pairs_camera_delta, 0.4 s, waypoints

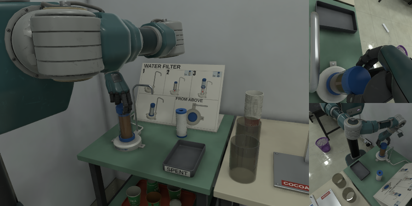R -123 16 888, 0 88 47, 49 41 -77, 54, tips 16 11 124, 24 79 125, 5 79 125, -10 43 56, -22 42 51. Camera 499, -7 -93 -37

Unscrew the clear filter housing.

position x=-2 y=+1 z=+0 rotation rx=+3.0 ry=+33.6 rz=+13.3 grip=+13 thumb thumb_x=+0 thumb_y=-7 thumb_z=-1 index index_x=+0 index_y=+8 index_z=+0 middle middle_x=+0 middle_y=+8 middle_z=+0 ring ring_x=+0 ring_y=-1 ring_z=+2 little little_x=+0 little_y=+0 little_z=+2
